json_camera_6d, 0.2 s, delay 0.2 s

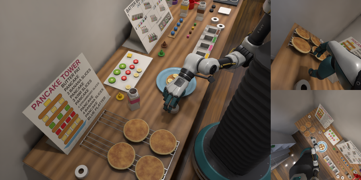R 164 76 972, -22 82 53, -62 30 -72, 46, tips 15 16 124, 23 78 125, 6 78 125, -10 40 66, -21 39 59. Base. Camera 1760, -4 -63 -77
{"arm": {"position": [0.164, 0.076, 0.972], "rotation": [0.750, 0.491, -0.443, -0.623, 0.298, -0.724], "gripper": 0.046, "thumb": [0.015, 0.016, 0.124], "index": [0.023, 0.078, 0.125], "middle": [0.006, 0.078, 0.125], "ring": [-0.010, 0.040, 0.066], "little": [-0.021, 0.039, 0.059]}, "base": [0.000, 0.000, 0.000]}

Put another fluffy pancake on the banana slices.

{"arm": {"position": [0.141, 0.138, 0.933], "rotation": [0.904, 0.302, -0.303, -0.383, 0.256, -0.888], "gripper": 0.047, "thumb": [0.015, 0.016, 0.124], "index": [0.023, 0.078, 0.125], "middle": [0.006, 0.078, 0.125], "ring": [-0.010, 0.040, 0.066], "little": [-0.021, 0.039, 0.059]}, "base": [0.000, 0.000, 0.000]}
